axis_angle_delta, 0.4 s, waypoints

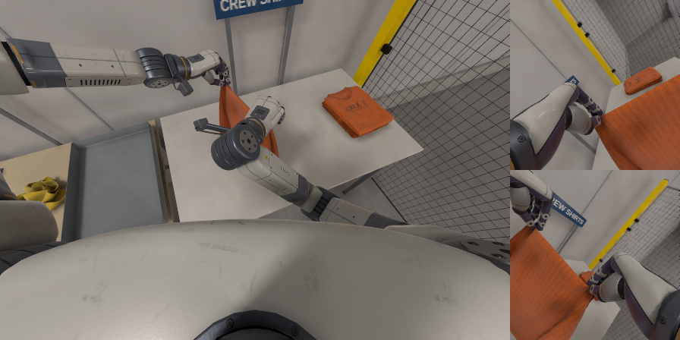R 474 -31 1248, 48 -22 -85, 77 -36 53, 0, tips 14 40 124, 22 50 126, 5 51 126, -13 47 122, -28 49 109. L 645 101 1247, 33 -40 -85, -55 65 -52, 0, tips 15 -38 124, 22 -50 126, 8 -50 126, -13 -47 121, -28 -49 110. Base. Head 0 63. Camera 114 0 1626, 45 0 -89, 0 -100 0

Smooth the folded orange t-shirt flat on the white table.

right position: 0.0 0.0 0.0; rotation: -0.82 -0.19 -0.53 0.1; thumb: 0.6 3.5 -1.9; index: -0.3 -2.0 -1.0; middle: -0.1 -1.1 -0.6; ring: 0.0 0.0 0.0; little: 0.0 0.1 0.0
left position: 0.0 0.0 0.0; rotation: -0.29 -0.57 0.77 0.4; thumb: 0.4 -3.3 -1.6; index: -0.3 2.2 -1.1; middle: -0.3 1.1 -0.7; ring: 0.0 0.0 0.0; little: 0.0 0.0 0.0
base: -4.4 11.1 -2.8
head: -0.1 -0.1
